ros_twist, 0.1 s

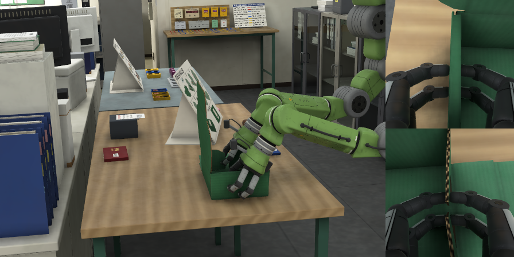R 577 -95 12, 58 -2 -82, -3 -100 0, 0, tips 19 -8 130, 18 6 131, -18 6 128, -18 -6 128. L 590 146 17, 57 2 -82, 3 -100 0, 5, tips 19 14 127, 18 -7 126, -18 -7 127, -18 15 128. Base. Camera 790 1611 605, -6 -96 -26, -100 8 -4

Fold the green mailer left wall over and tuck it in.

right_twist: {linear: {x: -0.004, y: -0.001, z: 0.003}, angular: {x: 0.00, y: 0.00, z: 0.00}}
right_gripper: {position: 0.000}
right_thumb: {thumb_x: 0.000, thumb_y: 0.000, thumb_z: 0.000}
right_index: {index_x: 0.000, index_y: 0.000, index_z: 0.000}
right_middle: {middle_x: 0.000, middle_y: 0.000, middle_z: 0.000}
right_ring: {ring_x: 0.000, ring_y: 0.000, ring_z: 0.000}
left_twist: {linear: {x: -0.003, y: -0.003, z: -0.029}, angular: {x: 0.00, y: 0.00, z: 0.00}}
left_gripper: {position: 0.000}
left_thumb: {thumb_x: 0.000, thumb_y: 0.000, thumb_z: 0.000}
left_index: {index_x: 0.000, index_y: 0.000, index_z: 0.000}
left_middle: {middle_x: 0.000, middle_y: -0.010, middle_z: 0.007}
left_ring: {ring_x: 0.000, ring_y: 0.000, ring_z: 0.000}
cmd_vel: {linear: {x: 0.000, y: 0.000}, angular: {z: 0.00}}
